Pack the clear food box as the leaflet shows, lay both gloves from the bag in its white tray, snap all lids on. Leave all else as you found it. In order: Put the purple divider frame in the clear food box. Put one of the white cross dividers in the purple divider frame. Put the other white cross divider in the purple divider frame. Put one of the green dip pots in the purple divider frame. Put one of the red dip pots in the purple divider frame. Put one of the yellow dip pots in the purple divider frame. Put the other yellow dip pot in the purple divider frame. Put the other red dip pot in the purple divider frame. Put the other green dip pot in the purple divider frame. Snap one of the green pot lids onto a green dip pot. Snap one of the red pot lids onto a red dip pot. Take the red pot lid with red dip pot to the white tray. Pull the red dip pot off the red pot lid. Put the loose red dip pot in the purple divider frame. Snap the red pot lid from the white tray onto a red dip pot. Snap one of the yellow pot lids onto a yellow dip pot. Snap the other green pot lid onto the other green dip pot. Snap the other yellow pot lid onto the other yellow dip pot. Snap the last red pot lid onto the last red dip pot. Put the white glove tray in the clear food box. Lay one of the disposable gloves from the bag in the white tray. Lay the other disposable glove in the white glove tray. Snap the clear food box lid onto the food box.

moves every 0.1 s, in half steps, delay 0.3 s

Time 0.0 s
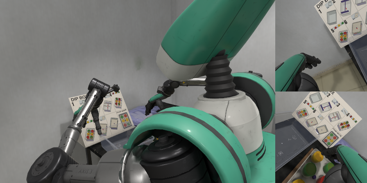C514 R520595492500600500423500564096t515488623i521606624m504606625r487607622l472604602e623550461 L445585440500600500577500436096t515512623i521394624m504394625r487393622l472396602e449571347

hold
B500498499
B501492498
R502500501 B501485497
B501477495
B502470492
B503463491
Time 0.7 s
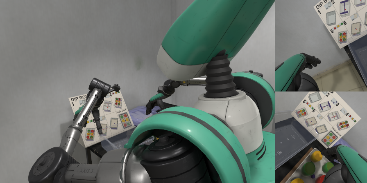C514 R521594494500600500423500564096t515488623i521606624m504606625r487607622l472604602e624550462 L446585441501600501577500436096t515512623i521394624m504394625r487393622l472396602e449571348

B503457490
B503452488
B503447487
B503443486
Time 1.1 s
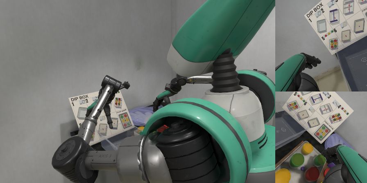C514 R533595506500600500425500566096t515488623i521606624m504606625r487607622l472604602e633550471 L457586456500600500575500434096t515512623i521394624m504394625r487393622l472396602e457571361

B503440486
B503439485
B504438485
L501498498 B504439485
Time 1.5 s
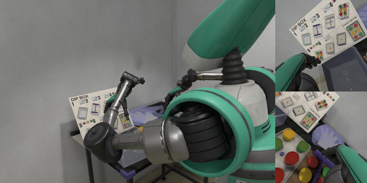C514 R553595526500600500428500569096t515488623i521606624m504606625r487607622l472604602e651550486 L475586478500600500573500431096t515512623i521394624m504394625r487393622l472396602e471571382

B503440485
B503442486
B503445487
B503450488
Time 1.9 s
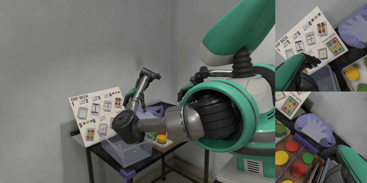C514 R577595547500600500431500572096t515488623i521606624m504606625r487607622l472604602e673550503 L497586503500600500570500428096t515512623i521394624m504394625r487393622l472396602e488571407

B503455489
B503461490
B502467492
B502474494
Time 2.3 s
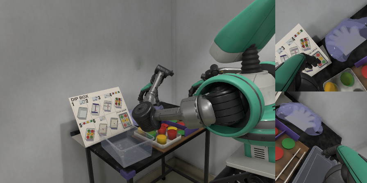C514 R599595565500600500434500575096t515488623i521606624m504606625r487607622l472604602e694550517 L517585524500600500567500426096t515512623i521394624m504394625r487393622l472396602e505571429

B501481496
B501489497
hold
hold
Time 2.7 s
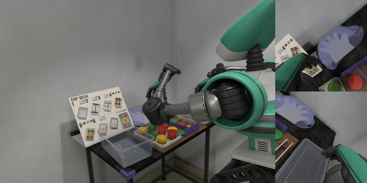C514 R612595575500600500435500576096t515488623i521606624m504606625r487607622l472604602e706550525 L529585536500600500565500424096t515512623i521394624m504394625r487393622l472396602e515571442

hold
hold
hold
hold
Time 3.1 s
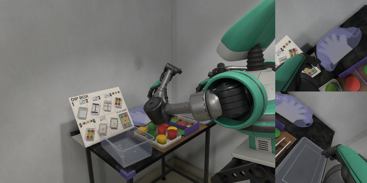C514 R613595576500600500436500576096t515488623i521606624m504606625r487607622l472604602e709550527 L530585537500600500565500424096t515512623i521394624m504394625r487393622l472396602e517571445

hold
hold
E506499
E527495
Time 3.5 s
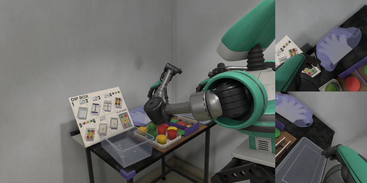C514 R613595576500600500436500576096t515488623i521606624m504606625r487607622l472604602e709550527 L530585537500600500565500424096t515512623i521394624m504394625r487393622l472396602e517571445

E557489
E582484
E590483
E575486
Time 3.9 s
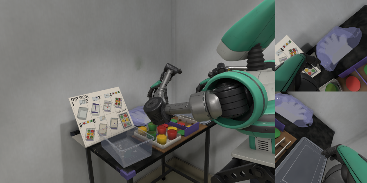C514 R613595576500600500436500576096t515488623i521606624m504606625r487607622l472604602e709550527 L530585537500600500565500424096t515512623i521394624m504394625r487393622l472396602e517571445

hold
hold
hold
hold
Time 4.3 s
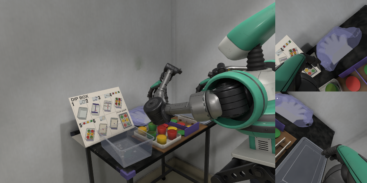C514 R613595576500600500436500576096t515488623i521606624m504606625r487607622l472604602e709550527 L530585537500600500565500424096t515512623i521394624m504394625r487393622l472396602e517571445

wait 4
R497500497497502503500
R492502488491504505500
R485506481485506511500
R479506473479508516500
